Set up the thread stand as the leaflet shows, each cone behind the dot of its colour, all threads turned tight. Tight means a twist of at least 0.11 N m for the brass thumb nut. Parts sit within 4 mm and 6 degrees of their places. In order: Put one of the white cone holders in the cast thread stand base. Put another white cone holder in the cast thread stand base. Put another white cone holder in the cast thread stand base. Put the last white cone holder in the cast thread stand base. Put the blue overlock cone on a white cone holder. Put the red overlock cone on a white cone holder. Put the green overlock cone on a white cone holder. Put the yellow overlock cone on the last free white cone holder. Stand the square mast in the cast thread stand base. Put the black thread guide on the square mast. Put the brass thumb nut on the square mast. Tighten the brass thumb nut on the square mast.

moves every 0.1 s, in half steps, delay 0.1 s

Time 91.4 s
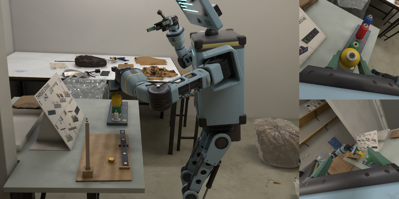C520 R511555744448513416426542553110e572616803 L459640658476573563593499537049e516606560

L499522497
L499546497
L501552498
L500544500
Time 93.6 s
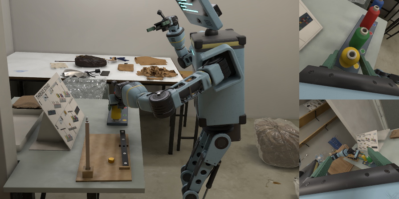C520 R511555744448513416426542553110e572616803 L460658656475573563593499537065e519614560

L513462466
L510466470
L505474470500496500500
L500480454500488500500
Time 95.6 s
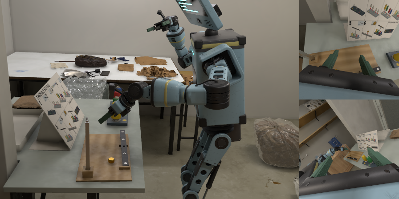C520 R511555744448513416426542553110e572616803 L456633557431570520528500596065e566588522

L493482384499468502500
L493480384499466502500
L494480391499466502500
L494484408499474502500
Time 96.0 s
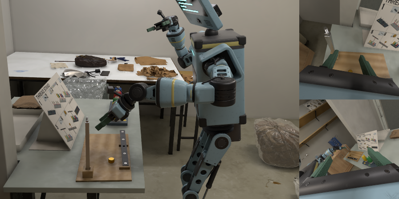C520 R511555744448513416426542553110e572616803 L455629532427569503503500600065e571584521

L496490434500482500500
L498496466498490499500
L499498491
L500500500500498500500
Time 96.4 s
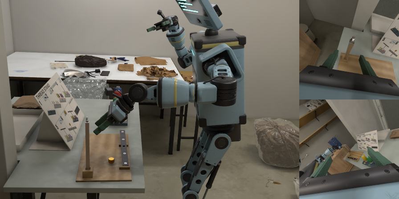C520 R511555744448513416426542553110e572616803 L455627520427568494491500600065e571584520

hold
L500500500
L497502501500500500481
L485512499
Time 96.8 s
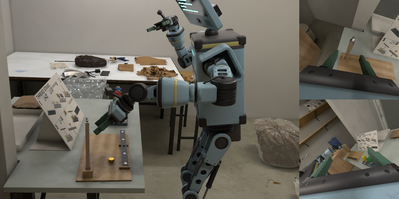C520 R511555744448513416426542553110e572616803 L455627520427568493491500600065e571584520

L472524497
L464532495499498502500
L462534494
L468530496
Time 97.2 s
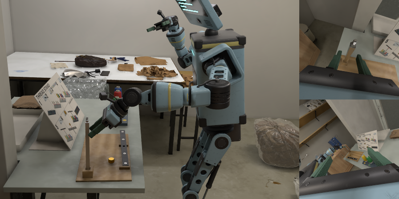C520 R511555744448513416426542553110e572616803 L448633519427568493490500599046e566587521

L473524498498498499500e470512509
L484514499
hold
hold
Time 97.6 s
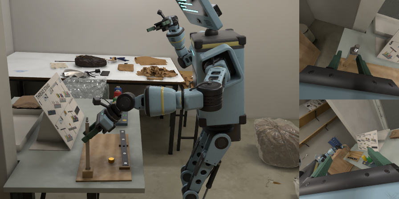C520 R511555744447513416426542553110e572616803 L444637518427568492489500599046e560591523

hold
hold
hold
L500500500500500500460
L500500500500500500460
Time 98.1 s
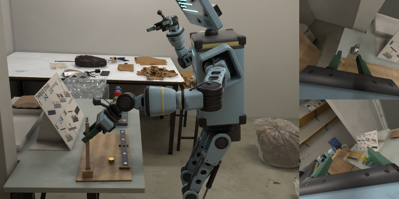C520 R511555744448513416426542553110e572616803 L444637518427568492489501599044e560591523

L500500500500500500463
hold
hold
hold
L500488500
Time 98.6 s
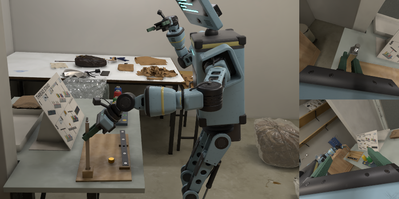C520 R511555744448513416426542553110e572616803 L444637518427568492489500599014e560591523

L500468500
L500452500
L500448500
L500456506
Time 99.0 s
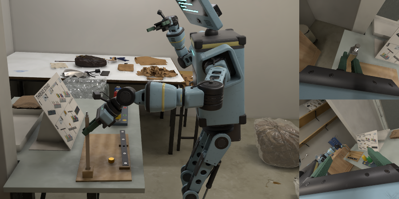C520 R511555744448513416426542553110e572616803 L444630518427568492489500599014e560589523

L503472516
L510484539500504500500
L518486569500510500500
L523484592502518501500
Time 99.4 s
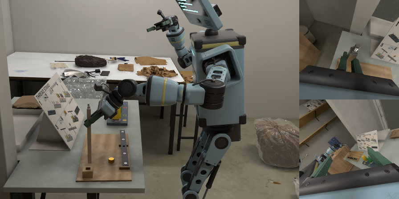C520 R511555744448513416426542553110e572616803 L445624525427568493491500600014e561588523

L525484605502526501500
L527486610500530500500
L527488610500532500500
L527488610500532500500
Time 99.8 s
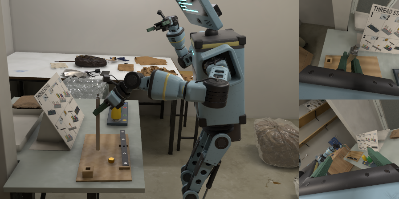C520 R511555744448513416426542553110e572616803 L451621547427568507510500599014e564587522

L527486610500532500500
L527486610500532500500
L527486610502532501500
L527488610502532501500e472504510
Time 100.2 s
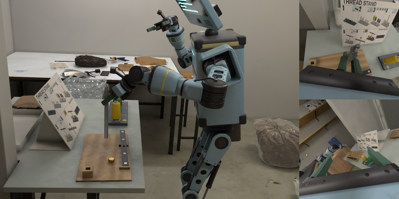C520 R511555744448513416426542553110e572616803 L456618571431568524534501594014e563587522

L527490610501532498500e465506512
L525490609500532500500e460510514
L525494609500532500500e454514519
L525492609500532500500e449516521
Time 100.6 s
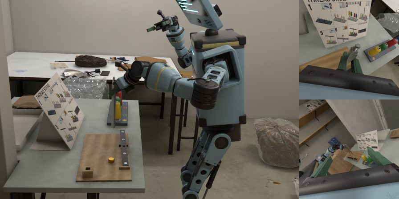C520 R511555744448513416426542553110e572616803 L462616596439568540555500583014e555589525

L525494609502532501500e445516526
L525498611502532501500e441518533
L524496609500530500500e437516538
L524500609500530500500e435516546
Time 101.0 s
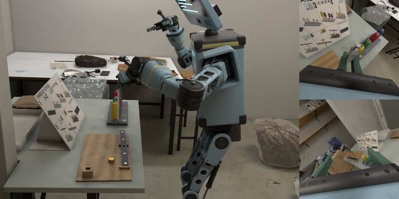C520 R511555744447513416426542553110e572616803 L467615620450568554574500568014e543593530

L523504611500532500500
L519502609500532500500
L517508609501532498500
L513508609502532501500
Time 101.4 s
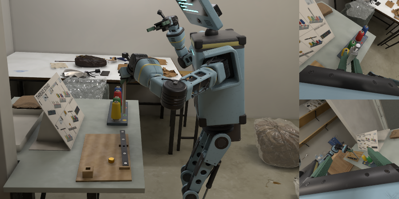C520 R511555744448513416426542553110e572616803 L471616644465568564588500548014e528597542

L509506608502530501500
L507506607500530500500e442506582
L503506608500532500500e446504588
L499506607502532501500e452506596
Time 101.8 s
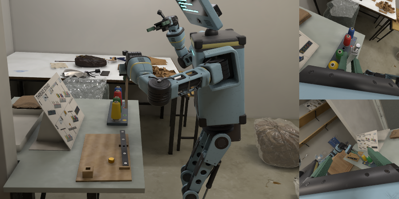C520 R511555744448513416426542553110e572616803 L473618668481568571597500526014e515600559

L495508606500530500500
L491506592500524500500
L492504571
L493502542
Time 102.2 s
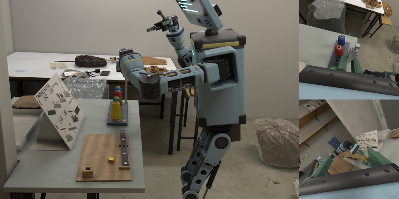C520 R511555744447513416426542553110e572616803 L471620690496568573600499506014e505601580

L495500515
hold
hold
hold
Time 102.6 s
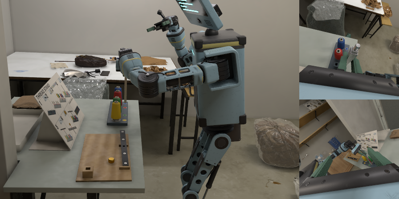C520 R511555744448513416426542553110e572616803 L470620693496568573600500506014e504601585

L473500500
L448500498
L444502499
L453504497
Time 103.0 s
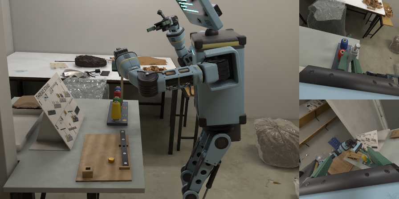C520 R511555744448513416426542553110e572616803 L463620693496568573600499506014e503601588

L473510498
L490516499
L498520499
L500520500
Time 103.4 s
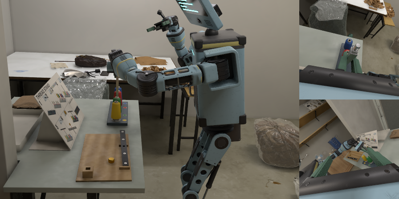C520 R511555744448513416426542553110e572616803 L458623693496568573600499507014e503601590

L500522500
L502526501
L502532501
L501536498
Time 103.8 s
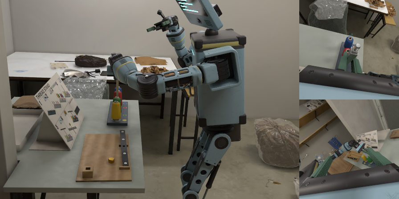C520 R511555744448513416426542553110e572616803 L458629693495568573600500507014e504604590

L501530498
L500522500
hold
hold
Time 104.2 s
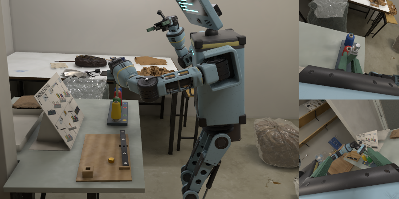C520 R511555744448513416426542553110e572616803 L458634693495568573600500507014e505607590

hold
L500504500500500500515
hold
L500502500
hold
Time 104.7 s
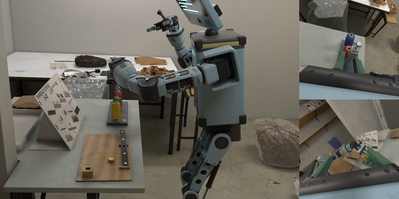C520 R511555744448513416426542553110e572616803 L458635693495568573600500507029e505607590

hold
hold
hold
hold
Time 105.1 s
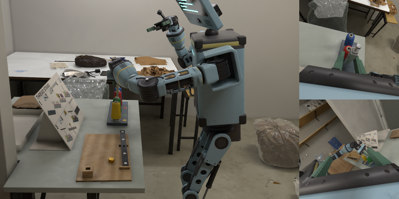C520 R511555744448513416426542553110e572616803 L458635693495568573600500507029e505607590

hold
L501486484500500500520
L502470467
L502462461
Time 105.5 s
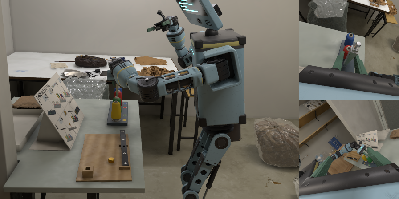C520 R511555744448513416426542553110e572616803 L458634691495568573600500507039e505607589

L502466463
L503478465
L503494465
L507512446
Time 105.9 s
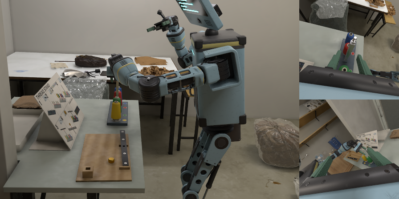C520 R511555744448513416426542553110e572616803 L459627683495568573600500507049e506604582

L513524420498498499500
L517532402
L516534398498498499500
L517536396
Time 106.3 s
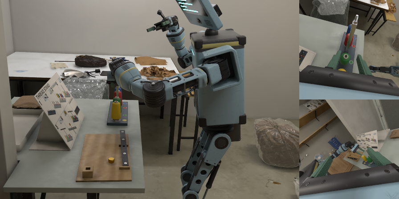C520 R511555744448513416426542553110e572616803 L462631667494569573600500508049e512607568

L518536399498498499500
L518538399
L517538396
L517538396498498499500
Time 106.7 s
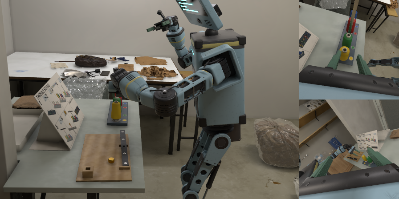C520 R511555744448513416426542553110e572616803 L466639645493569572600500510049e524609551

L517536396e557488441
L517536396498498499500
L517538396
L516536398498498499500
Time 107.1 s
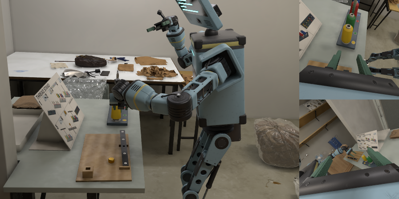C520 R511555744448513416426542553110e572616803 L470647622492570571599500511049e537608538

L517538396
L519538397498498499500
L517538396498498499500
L516538398498498499500
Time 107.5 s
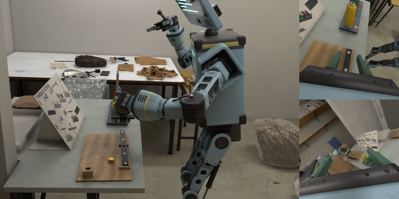C520 R511555744448513416426542553110e572616803 L474655599491571570599500513049e549605530

L517536402498498499500
L513528420498498499500
L510520442
L506512468
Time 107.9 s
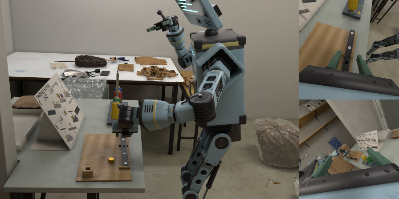C520 R511555744448513416426542553110e572616803 L477662578490572569599500514049e556603527

hold
hold
hold
hold
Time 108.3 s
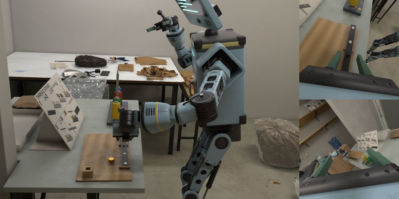C520 R511555744448513416426542553110e572616803 L478664574490572569599500514049e557603526

L499518504
L499536510
L498546512
L499546510498500499500
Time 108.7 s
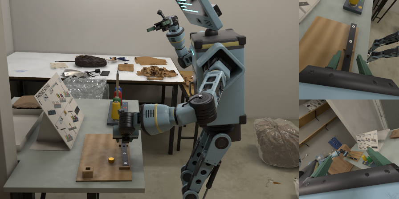C520 R511555744448513416426542553110e572616803 L478668575490572569599500514049e556605527

L499542508
L498534506
L499520504
hold
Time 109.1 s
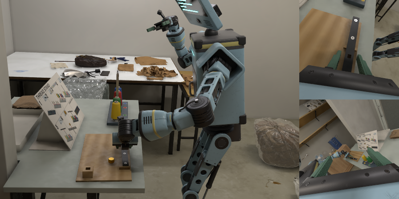C520 R511555744448513416426542553110e572616803 L478677577490573568599500514049e554609529

hold
L500500500500500500460
L500500500500500500460
L500500500500500500460
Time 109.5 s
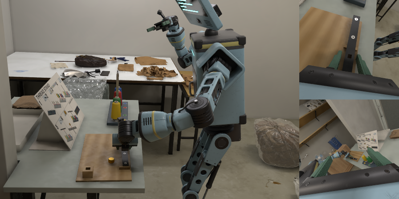C520 R511555744448513416426542553110e572616803 L478677577490573568599500514037e554610530

L500500500500500500470
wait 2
L500496500
L500480500
L499462502
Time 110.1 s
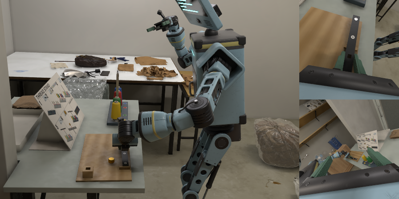C520 R511555744448513416426542553110e572616803 L478677577490573568599500514026e554610529

L500462506
L501468517500502500500
L499462542
L496452564498502499500e487484500
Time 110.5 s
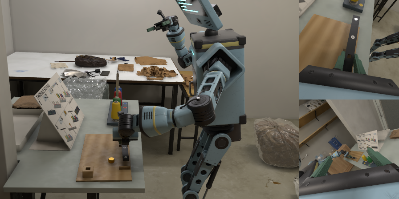C520 R511555744448513416426542553110e572616803 L478670579491573568599500514026e555606528

L497444579
L497440585
L498440590500502500500
L496440589
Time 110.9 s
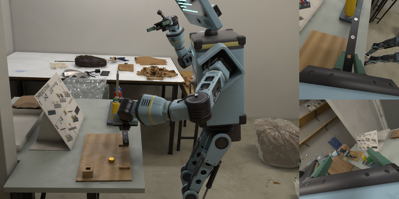C520 R511555744448513416426542553110e572616803 L477658595491573567599500513026e551604529

L496440589498502499500
L496442589
L496444589500502500500
L496444589500502500500
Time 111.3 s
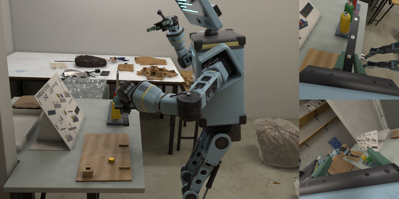C520 R511555744448513416426542553110e572616803 L476645615492574567599500511026e542605533

L496444591500502500500e440492543
L494444590497502501500
L493444592497502501500
L493448592
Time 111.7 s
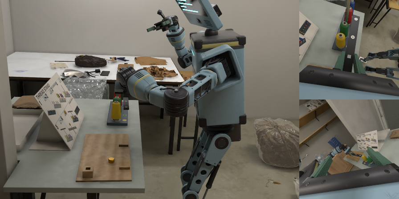C520 R511555744448513416426542553110e572616803 L475633635493575566600500510026e530604543

L489448591500502500500
L487450592
L484450594500502500500
L485452592497502501500
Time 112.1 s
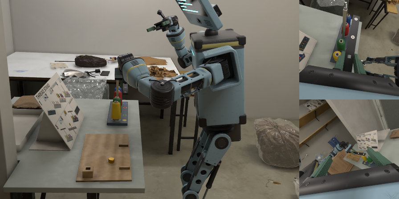C520 R511555744448513416426542553110e572616803 L472622655495575566600500508026e516601557

L485452592
L484454589500502500500
L485462573500502500500
L488474551
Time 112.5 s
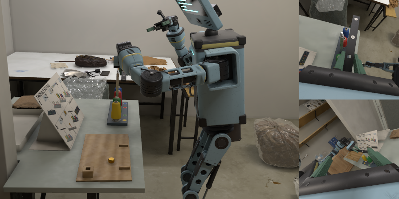C520 R511555744448513416426542553110e572616803 L469612675496576565600500507026e505595576

L494486525
hold
hold
hold
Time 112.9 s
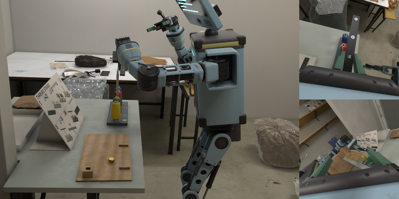C520 R511555744448513416426542553110e572616803 L467608682496576564600500507026e503592583

L484506518
L465512535498500499500
L461514542
L467514536
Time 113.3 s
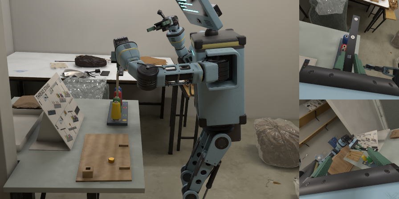C520 R511555744448513416426542553110e572616803 L463609686496577564600500506026e502592588

L481516521499498502500
L492516506
L498516499
L500516500
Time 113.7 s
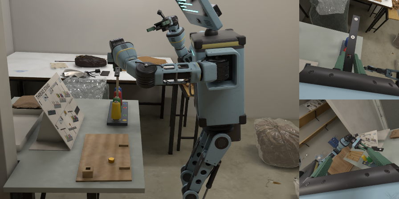C520 R511555744448513416426542553110e572616803 L459613691495577563600500507026e501592594

L500512500
hold
hold
hold
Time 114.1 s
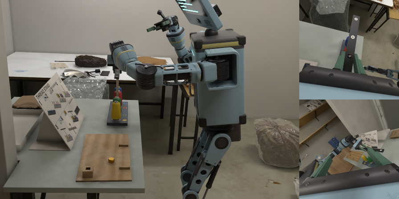C520 R511555744448513416426542553110e572616803 L458615691495577564600500507026e501594594

L502502501
L502504501
L502508501
L500512500
L500514500
